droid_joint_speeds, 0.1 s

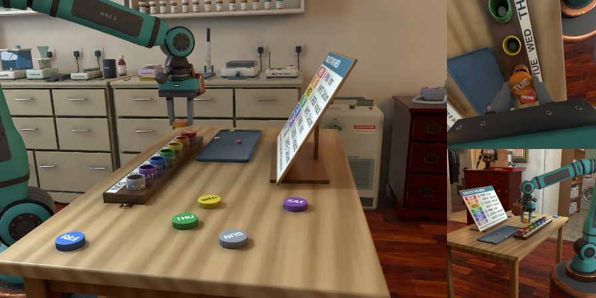R joints -17 -13 124 0 69 -53, 482 128 854, 0 0 -100, -94 34 0, 45. Camera 489 -1068 1091, 9 96 -26, 99 -10 -3

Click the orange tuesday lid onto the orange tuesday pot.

[0.01, 0.06, 0.18, 0.00, -0.24, -0.01, 0.68]
